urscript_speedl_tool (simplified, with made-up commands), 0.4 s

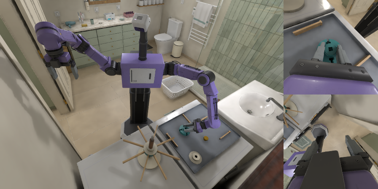R -370 441 566, 0 100 0, -100 0 -4, 94. L 394 962 601, -77 62 15, 20 0 98, 39. Base. Camera 1022, 3 70 71, 100 -4 0

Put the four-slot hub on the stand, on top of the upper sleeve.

right: speedl(in_tool([0.000, 0.000, 0.000, 0.00, 0.00, 0.00]), a=5)
right: rq_move(0)
left: speedl(in_tool([0.145, -0.057, -0.085, 0.11, 0.11, -0.06]), a=5)
left: rq_move(176)
set_base([0.000, 0.000, 0.000])
